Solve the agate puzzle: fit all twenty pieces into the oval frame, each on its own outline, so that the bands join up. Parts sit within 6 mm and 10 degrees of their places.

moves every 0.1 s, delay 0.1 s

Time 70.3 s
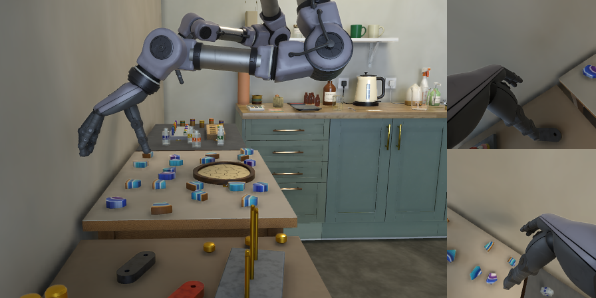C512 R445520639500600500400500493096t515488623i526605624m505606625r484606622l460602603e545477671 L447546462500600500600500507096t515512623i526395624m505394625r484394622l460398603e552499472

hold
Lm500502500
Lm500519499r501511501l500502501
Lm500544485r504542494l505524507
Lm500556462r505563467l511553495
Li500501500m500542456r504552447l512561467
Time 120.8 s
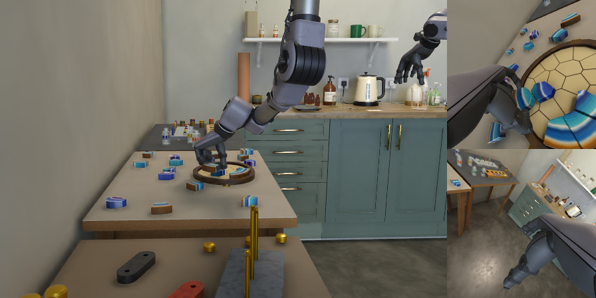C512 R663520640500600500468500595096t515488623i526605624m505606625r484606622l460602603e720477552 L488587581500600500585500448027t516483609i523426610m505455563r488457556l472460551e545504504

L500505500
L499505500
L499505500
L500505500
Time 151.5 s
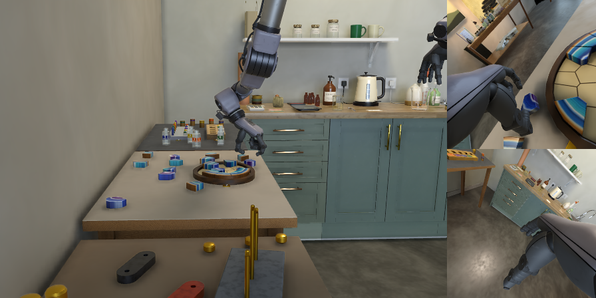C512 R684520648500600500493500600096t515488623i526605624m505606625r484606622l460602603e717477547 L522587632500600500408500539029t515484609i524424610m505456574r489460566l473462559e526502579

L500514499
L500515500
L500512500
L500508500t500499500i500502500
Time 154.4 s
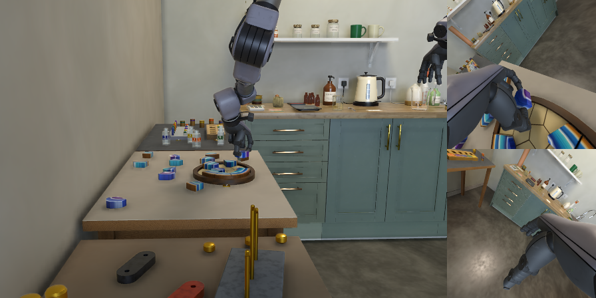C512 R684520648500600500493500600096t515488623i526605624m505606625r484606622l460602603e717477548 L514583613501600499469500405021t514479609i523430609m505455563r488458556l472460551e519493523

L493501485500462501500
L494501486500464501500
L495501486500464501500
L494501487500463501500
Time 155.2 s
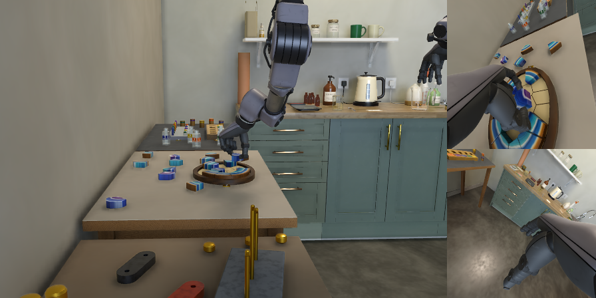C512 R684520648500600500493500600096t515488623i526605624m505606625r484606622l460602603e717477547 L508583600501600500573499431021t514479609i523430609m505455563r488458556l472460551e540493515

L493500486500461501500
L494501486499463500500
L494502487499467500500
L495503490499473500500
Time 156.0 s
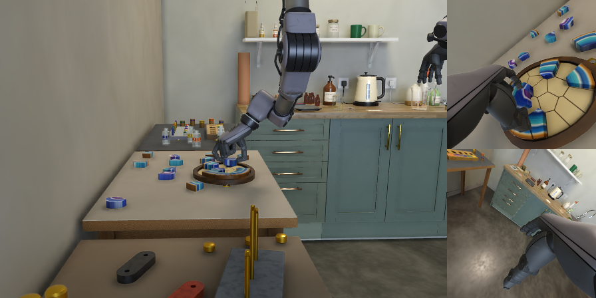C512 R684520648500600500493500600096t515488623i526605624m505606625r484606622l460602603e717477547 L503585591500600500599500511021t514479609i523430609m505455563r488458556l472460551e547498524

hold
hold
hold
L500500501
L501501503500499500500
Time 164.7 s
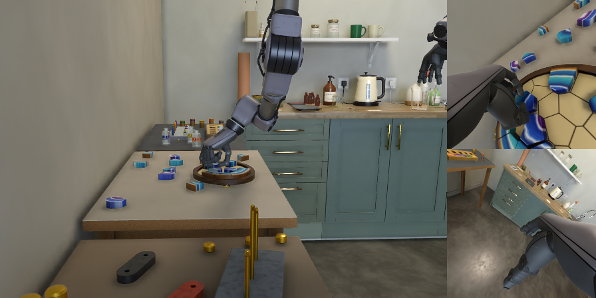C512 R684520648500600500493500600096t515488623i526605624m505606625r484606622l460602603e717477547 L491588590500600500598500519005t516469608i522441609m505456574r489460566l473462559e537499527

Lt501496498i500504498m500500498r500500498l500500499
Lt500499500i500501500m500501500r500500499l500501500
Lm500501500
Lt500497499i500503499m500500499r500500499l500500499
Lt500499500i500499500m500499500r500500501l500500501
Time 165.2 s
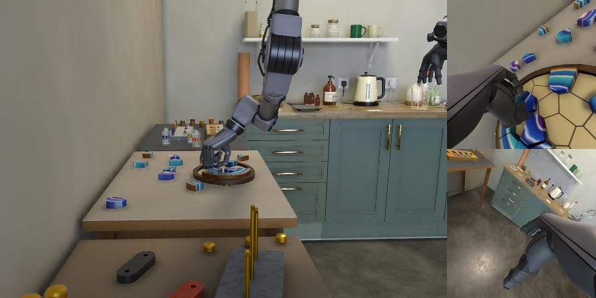C512 R684520648500600500493500600096t515488623i526605624m505606625r484606622l460602603e717477547 L491588590500600500598500519000t516466608i522443609m505457574r489460565l473463559e537499527

hold
Lm500500501l500500501
L500502500i500499501
L500504500
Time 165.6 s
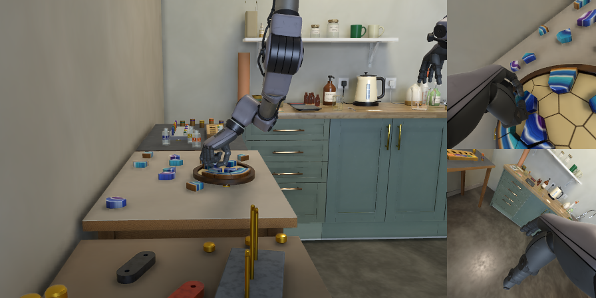C512 R684520648500600500493500600096t515488623i526605624m505606625r484606622l460602603e717477547 L491588590500600500598500519000t516464608i522442609m505456574r489460566l473462560e537499527

L500505500
L500504500
L500504500
L500500500
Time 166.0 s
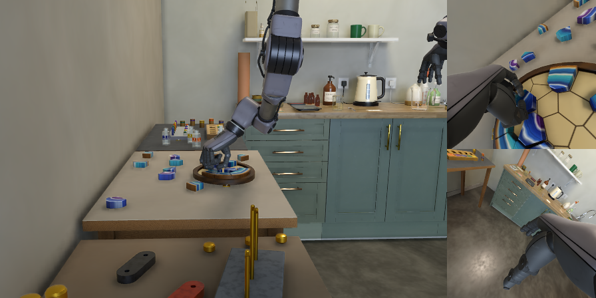C512 R684520648500600500493500600096t515488623i526605624m505606625r484606622l460602603e717477547 L491590590500600500598500519000t516464608i522442609m505456574r489460566l473462560e537499528

hold
hold
L500500500
hold
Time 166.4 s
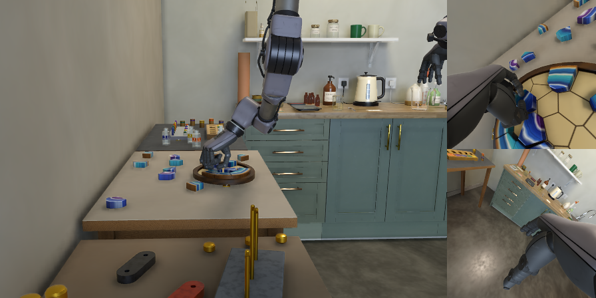C512 R684520648500600500493500600096t515488623i526605624m505606625r484606622l460602603e717477547 L491590590500600500598500519000t516465608i522443609m505456574r489460566l473462560e537499528

hold
hold
L502501500500498499500
L504502500500497499500
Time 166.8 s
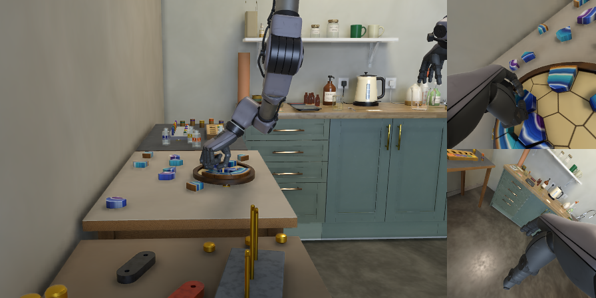C512 R684520648500600500493500600096t515488623i526605624m505606625r484606622l460602603e717477547 L492590590500600500598500520000t516465608i522443609m505456574r489460566l473462560e537499528

L504502500500497500500
L504502500
hold
hold
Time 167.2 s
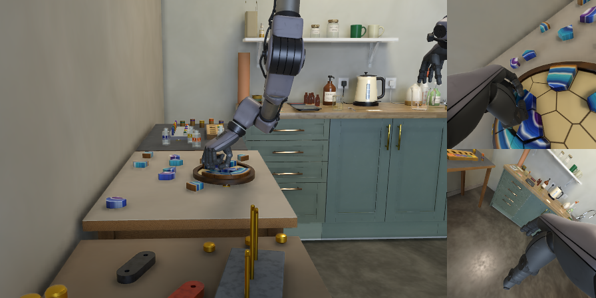C512 R684520648500600500493500600096t515488623i526605624m505606625r484606622l460602603e717477547 L493590590500600500597500523000t516464608i522443609m505456574r489460566l473462560e538500529

Lt499500501
hold
L500500500t499503501i500497501
L500497499t500508501i501493501
L500494499t500513501i501488501
L500490500i501491500
L500488500t500505500
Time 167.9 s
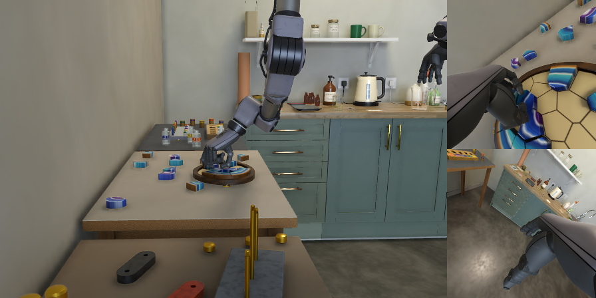C512 R684520648500600500493500600096t515488623i526605624m505606625r484606622l460602603e717477547 L493588590500600500597500523013t515473609i523434610m505456574r489460566l473462560e538499527

L500489500i500499499
L500491499
L500495500
hold
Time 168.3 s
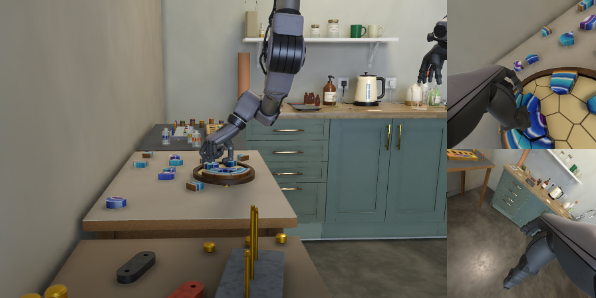C512 R684520648500600500493500600096t515488623i526605624m505606625r484606622l460602603e717477547 L493584590500600500597500523017t515476609i523431609m505456574r489460566l473462560e538498525

hold
L498500509500502500500t500502499i500498500
L496500520500505500500t500505499i500495500
L493500534500509500500t500508500i501492500
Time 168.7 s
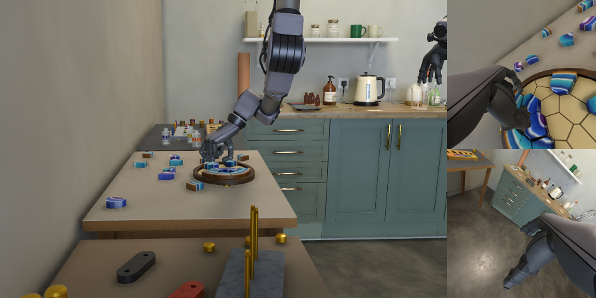C512 R684520648500600500493500600096t515488623i526605624m505606625r484606622l460602603e717477547 L493584591500600500598500522017t515476609i523431609m505456574r489460566l473462560e537498526

L491501542500512500500t500508502i501492502
L489501549500514500500
L489501551500515500500
L489501551500515500500
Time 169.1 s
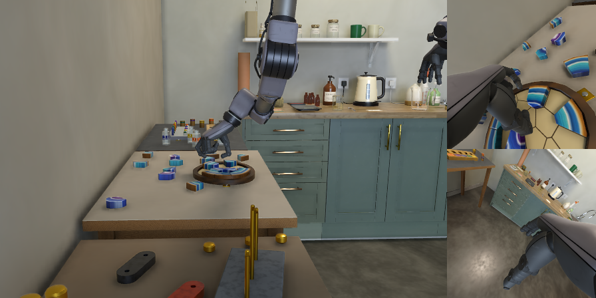C512 R684520648500600500493500600096t515488623i526605624m505606625r484606622l460602603e717477547 L488584611500600500600500502031t515485610i524422611m505456574r489460566l473462560e534503542

L489501550500514500500
L490502547500513500500
L491504542500512500500
L493505531501509500500
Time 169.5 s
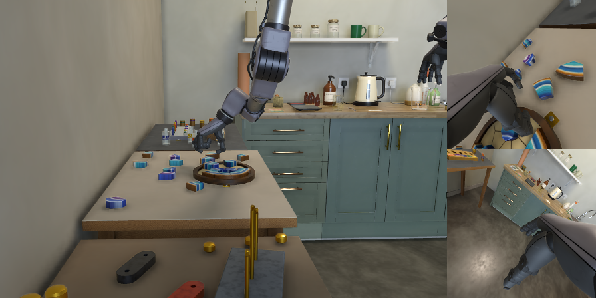C512 R684520648500600500493500600096t515488623i526605624m505606625r484606622l460602603e717477547 L484585630500600499599499483031t515486610i524421611m505456574r489460566l473462560e531505554

L496504520501506501500
L498503508
L500501502500501500500
hold
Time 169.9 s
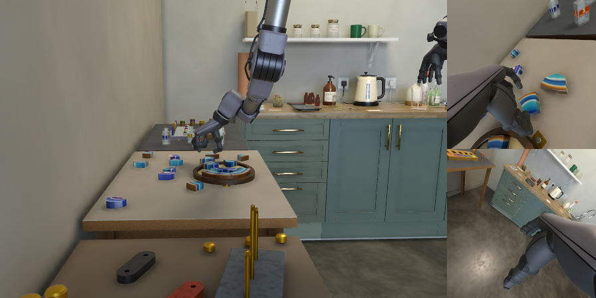C512 R684520648500600500493500600096t515488623i526605624m505606625r484606622l460602603e717477547 L481587640500600499596500473031t515486610i524421611m505456574r489460566l473462560e530505563

hold
L500505500
L500510499500501500500
L500514499
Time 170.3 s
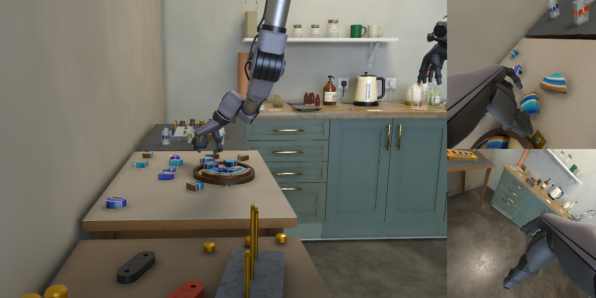C512 R684520648500600500493500600096t515488623i526605624m505606625r484606622l460602603e717477547 L481588640500600499596500473031t515486610i524421611m505456574r489460566l473462560e530505564

L500515499
L500512500
L500508500t500499498i500502498
L500505500t500495498i499505498
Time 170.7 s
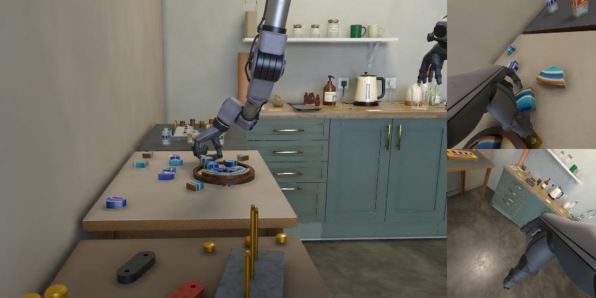C512 R684520648500600500493500600096t515488623i526605624m505606625r484606622l460602603e717477547 L481593640500600499596500472031t515486610i524421611m505456574r489460566l473462560e530505566

hold
Lt500496500i499505500
Lt501498500i500503500
Lt501495499i500506498m500500498r500500498l500500498
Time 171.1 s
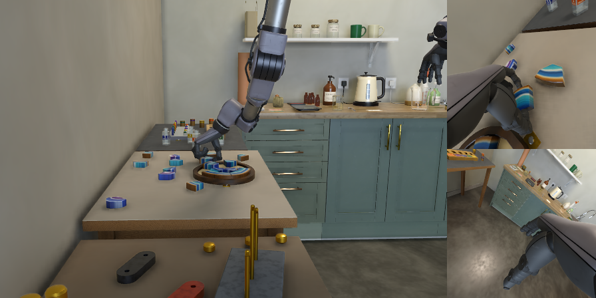C512 R684520648500600500493500600096t515488623i526605624m505606625r484606622l460602603e717477547 L481595640500600499596500472027t515483609i523425610m505456574r489460566l473462560e530505567

Lt501491498i499509497m500500497r500500497
Lm500500497l500500497
L500498500t500490498i499509497m500500497r500500497
L500492500t501490498m500500497r500500497l500500498
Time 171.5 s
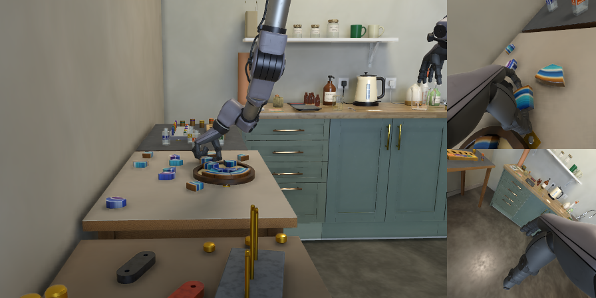C512 R684520648500600500493500600096t515488623i526605624m505606625r484606622l460602603e717477547 L482595640500600499596500472026t515482608i523426609m505456571r489460563l473462557e530505567

L500486499501501500500i499509497m500500497l500500498
L503481493500506500500m500500497r500500497l500500498
L507479486500512500500
L512482476500521500500m500500497r500499497l500499498
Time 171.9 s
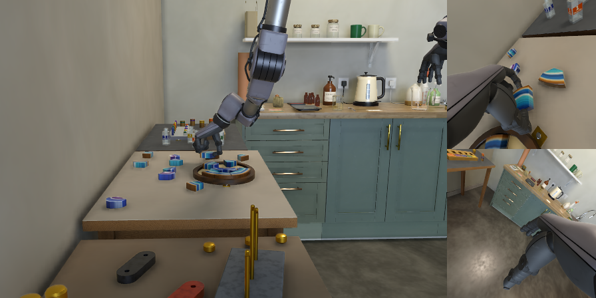C512 R684520648500600500493500600096t515488623i526605624m505606625r484606622l460602603e717477548 L483587637500600500593500464025t514482608i523426609m505456567r489460559l473462555e529505557

L517487469500528500500
L518496466500529500500m500500497r500499498l500499498
L517503469500528500500
L512508477500521499500
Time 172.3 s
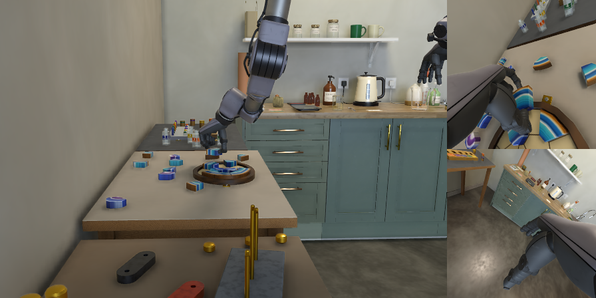C512 R684520648500600500493500600096t515488623i526605624m505606625r484606622l460602603e717477548 L490584625499600499574500432025t514482608i523426609m505456564r488459557l473461553e528502539

L508509485500514499500m500499499r500499499l500499499
L504506493501507500500
hold
L500500499500500499500
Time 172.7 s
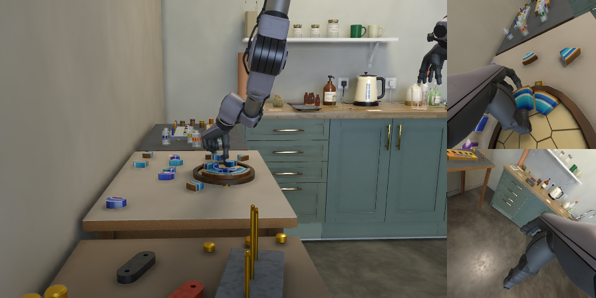C512 R684520648500600500493500600096t515488623i526605624m505606625r484606622l460602603e717477548 L493587619499600500560501420026t514482608i523426609m505455563r488458556l472460552e527499532

hold
L500500500
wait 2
L499500501
hold
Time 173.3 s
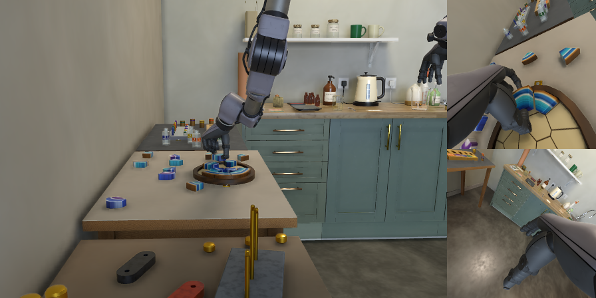C512 R684520648500600500493500600096t515488623i526605624m505606625r484606622l460602603e717477547 L493587619500600500560500420026t514482608i523426609m505455563r488458556l472460552e527499531

hold
hold
hold
L501501500500499500500
L501503499500498500500
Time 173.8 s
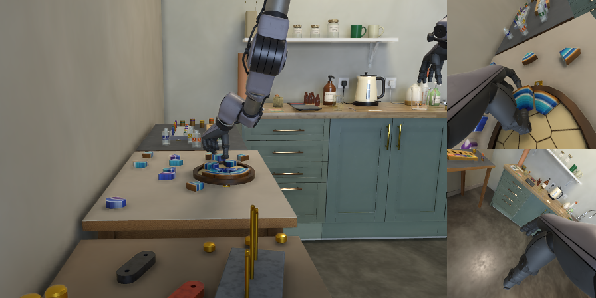C512 R684520648500600500493500600096t515488623i526605624m505606625r484606622l460602603e717477547 L493587619500600500560500420026t514482608i523426609m505455563r488458556l472460552e527499532

L501504499500498500500
L500504500t503491498r500499500l500499499
L500505501
L500506500
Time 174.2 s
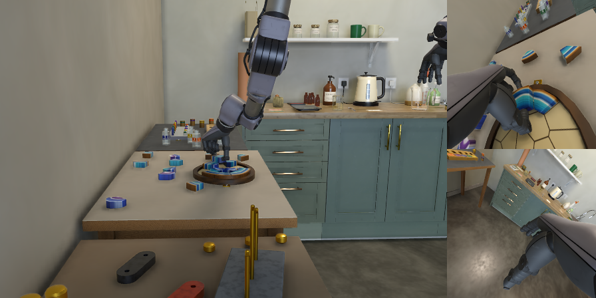C512 R684520648500600500493500600096t515488623i526605624m505606625r484606622l460602603e717477547 L493589619500600500562500421026t515482608i523426609m505455563r488458556l472460551e528500533

L500505500
L500505500
L500505500
L500504500
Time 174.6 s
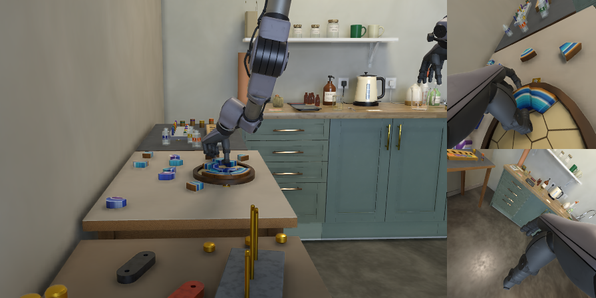C512 R684520648500600500493500600096t515488623i526605624m505606625r484606622l460602603e717477547 L493591619500600500562500421026t516482608i523426609m505455563r488457556l472459551e529500534

L500503500
hold
hold
L500500500t500493499i499507498
L500501500t500498500i500503500
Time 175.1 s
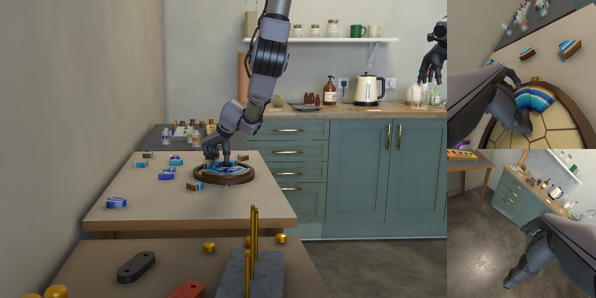C512 R684520648500600500493500600096t515488623i526605624m505606625r484606622l460602603e717477547 L493593619500600500562500421026t516482608i523426609m505455563r488457556l472459551e529501535

Lt500501500i500499500
hold
Lt501500499
Lt500501499i500498500
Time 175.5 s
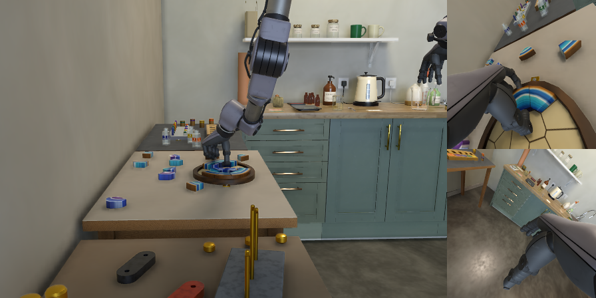C512 R684520648500600500493500600096t515488623i526605624m505606625r484606622l460602603e717477547 L493593619500600500562500421028t516484609i523425609m505455563r488457556l472459551e529501535

L500499500t500502500i500497501
L500498500t500502500i500497501
L500495501i500498501
L498491501t500500501i500500499m500501511r501503510l501503509
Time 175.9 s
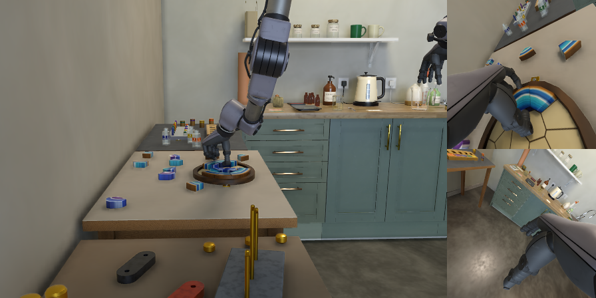C512 R684520648500600500493500600096t515488623i526605624m505606625r484606622l460602603e717477547 L493592619500600500562500421031t516485608i524423610m505455563r488457556l472459551e529500535

L491488502500496500500t500496500i500503499l501503508
L481486505500492500500t500498500i500501500l501502507
L468487510500487500500t500497499i500502500r500500502
L456490514500483500500t500500499i500500501m500500501r500500501l500500501
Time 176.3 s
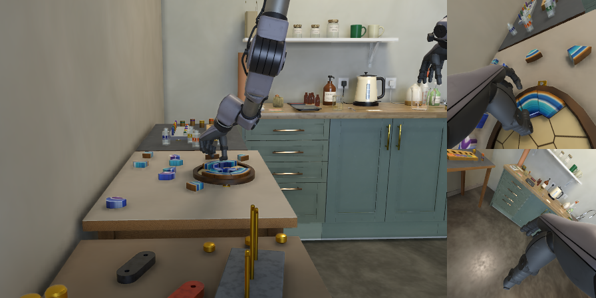C512 R684520648500600500493500600096t515488623i526605624m505606625r484606622l460602603e717477547 L489588620500600500566500425028t516483609i524424609m505457573r489460565l473462558e526500534

L450495515499480500500
L449499516499479501500t500501500i500499500
L452501515500480501500
L457503513500482501500
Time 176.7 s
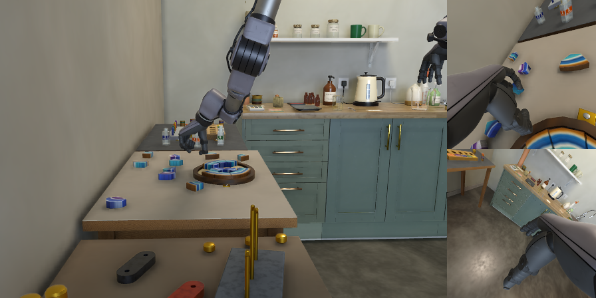C512 R684520648500600500493500600096t515488623i526605624m505606625r484606622l460602603e717477547 L468585626500600500585499447028t516483608i524424610m505457574r489460566l473462559e516500545

L467504510500487501500
L479504507500491500500
L490503502
hold
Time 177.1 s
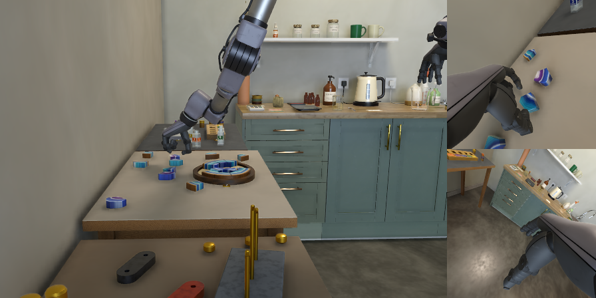C512 R684520648500600500493500600096t515488623i526605624m505606625r484606622l460602603e717477547 L454586630501600500594500466028t516483608i524424610m505457574r489460566l473462559e511499559

hold
hold
L501505500
L501511500
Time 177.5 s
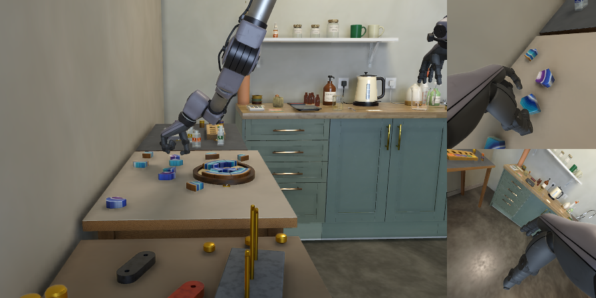C512 R684520648500600500493500600096t515488623i526605624m505606625r484606622l460602603e717477547 L453587631500600500594500467028t516483608i524424610m505457574r489460566l473462559e511499559

L501515500
L500515500
L500512499
L501508500t500497500i500502500
